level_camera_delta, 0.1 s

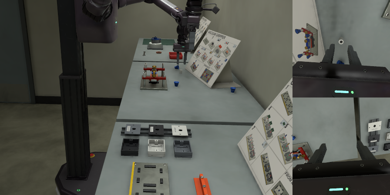R 193 235 1239, 0 100 0, -12 0 -99, 79. L 234 467 1860, 0 100 0, -100 0 -10, 33. Base. Camera 1390, 1 36 93, 100 -2 0

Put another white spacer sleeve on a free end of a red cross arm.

R500500500 L501510499 B500500500
